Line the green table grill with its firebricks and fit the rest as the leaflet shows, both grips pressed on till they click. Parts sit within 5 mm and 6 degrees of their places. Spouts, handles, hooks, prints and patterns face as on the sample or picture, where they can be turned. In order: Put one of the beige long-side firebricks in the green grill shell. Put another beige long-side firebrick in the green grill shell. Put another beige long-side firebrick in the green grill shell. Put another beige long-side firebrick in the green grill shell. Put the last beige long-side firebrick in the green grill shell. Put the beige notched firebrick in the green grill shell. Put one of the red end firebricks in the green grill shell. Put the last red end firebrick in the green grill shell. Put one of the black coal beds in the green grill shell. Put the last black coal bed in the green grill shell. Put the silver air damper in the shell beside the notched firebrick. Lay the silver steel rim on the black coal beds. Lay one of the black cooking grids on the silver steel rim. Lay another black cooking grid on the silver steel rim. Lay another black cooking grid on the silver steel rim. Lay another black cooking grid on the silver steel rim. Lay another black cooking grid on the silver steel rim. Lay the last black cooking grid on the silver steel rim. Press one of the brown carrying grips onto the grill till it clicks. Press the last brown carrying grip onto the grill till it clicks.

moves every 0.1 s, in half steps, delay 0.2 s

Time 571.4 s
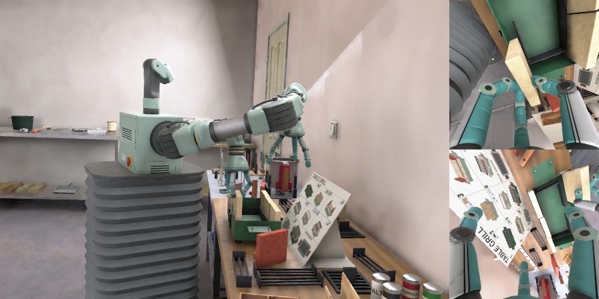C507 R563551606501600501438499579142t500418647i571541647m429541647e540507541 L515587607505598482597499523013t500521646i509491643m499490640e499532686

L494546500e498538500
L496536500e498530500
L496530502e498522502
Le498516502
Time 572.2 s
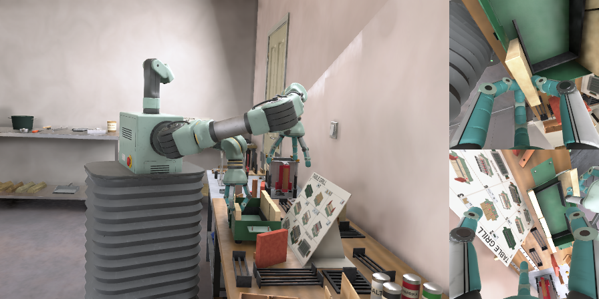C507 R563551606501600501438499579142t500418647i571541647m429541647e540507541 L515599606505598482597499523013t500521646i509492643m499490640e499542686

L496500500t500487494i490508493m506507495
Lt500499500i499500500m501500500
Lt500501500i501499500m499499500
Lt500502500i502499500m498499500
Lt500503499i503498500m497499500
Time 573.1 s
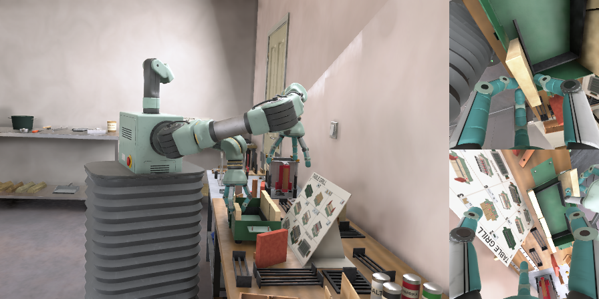C507 R563551606501600501438499579142t500418647i571541647m429541647e540507541 L514599606505598482597499523027t500528646i516488644m491487642e499542686

hold
Lt500499500m495500501
hold
hold
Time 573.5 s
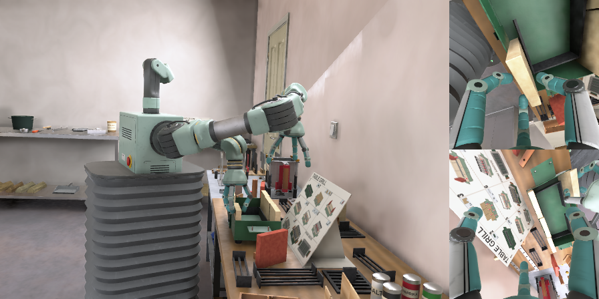C507 R563551606501600501438499579142t500418647i571541647m429541647e540507541 L514599606505598482597499523046t500532647i526485646m475484646e499542686

R506498510496490498500t500508500i492496500m507496500 L498476500
R515500521492478496500t500512500i489494500m510494500 L496454504
R532504536484460495500t500511500i490494500m510494500 L493426516
R543506550480446491500t500508499i491495499m509495499 L488410539502498502500
R553506561475436489500t500506500i491494500m509495500 L478404573
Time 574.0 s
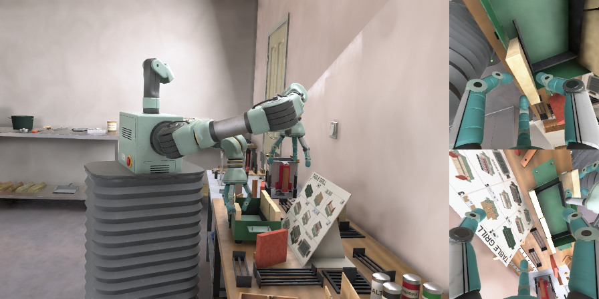C507 R564551607501600501437500577138t500423647i567539647m433538647e541506543 L514598606505598482597499523047t500532647i527485646m473484646e499541686

R557506567473430489500t500505500i490494500m509495500 L469408606504500502500
R559508567471426487500t500506500i490494500m510494500 L460418630506500502500
R559508567469426487500t500507500i490494500m510494500 L455430644508500502500
R559508565469424487500t500508500i490494500m510494500 L453438650508500504500
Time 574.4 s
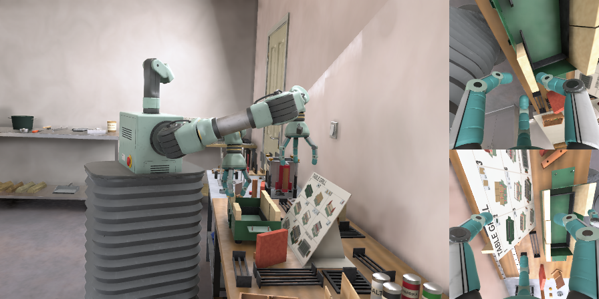C507 R573552615507599490415512552109t500435647i553530647m447531647e543501556 L512583615505598483597499523047t500532647i527485646m473484646e498531694

R559508565471424487500t500508500i490494500m510494500 L453444652508500504500
R559508565471424487500t500508500i490494500m510494500 L454448654508500504500
R561510565471424487500t500509500i489494500m510494500 L454450654508500504500
R559510565471424487500t500509500i490494500m511494500 L452450655510500504500
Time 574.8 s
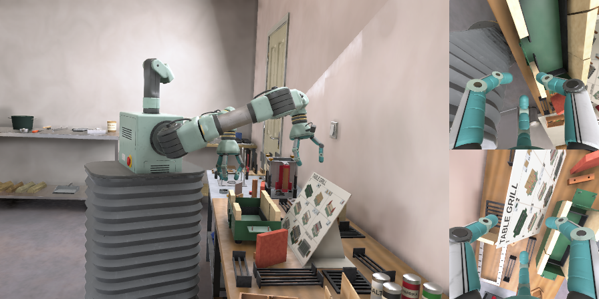C507 R583554625519596479403522512085t500444647i541523647m459524647e543498572 L506573638504599487597499523047t500532647i527485646m473484646e489523713

R559510565471424487500t500511500i495497500m505497500 L452450655
R559508565471424487500t500512500i496498500m505497500 L452450655508500502500
R561508565471424487500t500512500 L454450654508500502500
R559510563471424487500t500503499i493496498m507496498 L453450652510500504500
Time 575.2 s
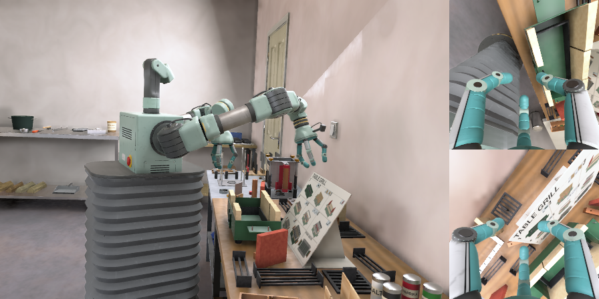C507 R593556635534591476408526469060t500456647i530517647m470517647e543498585 L499566662502600491597500523047t500532647i527485646m473484646e474516732

R561510563471424487500t500509497i485492495m515492495 L453450652510502504500
R561510561471424487500t500503499i497498499m503499499 L455450648508500504500
R561510561471424487500t500508498i495497498m505497498 L457452640508500502500
R561514561471424487500t500499502i508505503m491505503 L464460616506500502500
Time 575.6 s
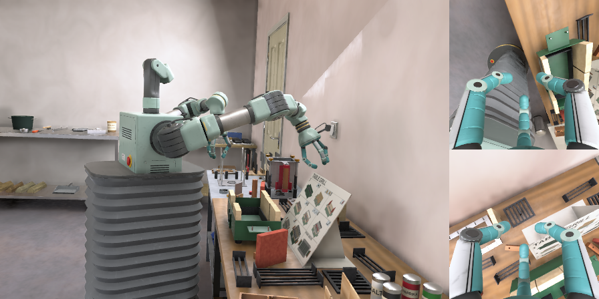C507 R603558646549585479431524432042t500466646i523513645m477513645e542501595 L492558686501600495597500523047t500532647i527485646m473484646e453510746

R561524559471424487500m493504502 L470468590506500502500
R563548557471426487500 L483480555
R561576555473430489500 L491488526
R550604546478440491500
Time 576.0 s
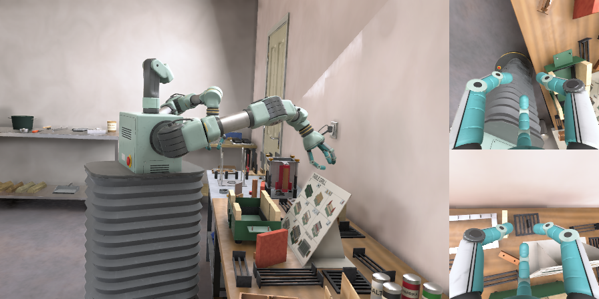C507 R613560656560579489465514407043t500469646i524514646m475514646e542506601 L486552706500600498597500523047t500532647i527485646m473484646e435506753

R538620532484456493500
R521612519492472494500
R508592508496484496500
R500556500
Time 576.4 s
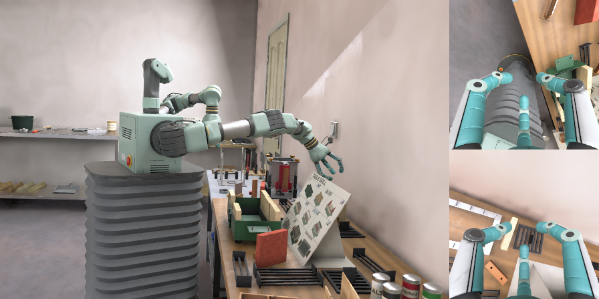C507 R622574664566575500498502400047t500468647i527516647m473516646e543519606 L486551710500600500597500523047t500532647i527485646m473484646e432505754

R498528496
hold
hold
hold
